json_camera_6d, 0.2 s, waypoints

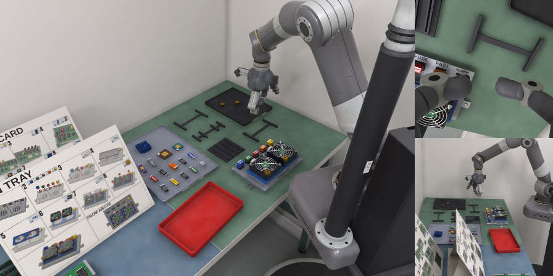R 202 -119 1314, 4 77 64, 47 -58 67, 24, tips 0 -25 158, 30 123 159, 0 22 160, -30 125 157. Base. Camera 885, -3 -78 -63
{"arm": {"position": [0.202, -0.119, 1.314], "rotation": [-0.883, -0.270, 0.385, 0.468, -0.579, 0.667], "gripper": 0.024, "thumb": [0.000, -0.025, 0.158], "index": [0.030, 0.123, 0.159], "middle": [0.000, 0.022, 0.160], "ring": [-0.030, 0.125, 0.157]}, "base": [0.000, 0.000, 0.000]}

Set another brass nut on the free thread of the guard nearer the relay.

{"arm": {"position": [0.192, -0.133, 1.351], "rotation": [-0.976, -0.109, 0.190, 0.215, -0.642, 0.736], "gripper": 0.024, "thumb": [0.000, -0.025, 0.158], "index": [0.030, 0.125, 0.157], "middle": [0.000, 0.022, 0.160], "ring": [-0.030, 0.124, 0.158]}, "base": [0.000, 0.000, 0.000]}
